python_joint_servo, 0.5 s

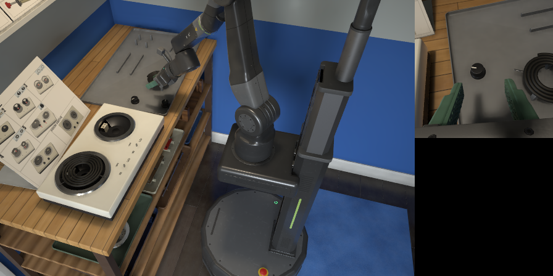R joints 26 26 109 102 15 65, 536 -151 135, 75 -9 -65, -12 -99 0, 52. Torso joints 487. Base. Camera 3 861 1016, 19 -65 -74, -96 -28 0
arm.servo_j([0.458, 0.449, 1.898, 1.775, 0.261, 1.140])
arm.gripper.move(0.052)
torso.move(0.487)
base.move(0.000, 0.000, 0.000)

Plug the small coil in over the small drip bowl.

arm.servo_j([0.697, 0.521, 1.837, 1.749, 0.448, 1.025])
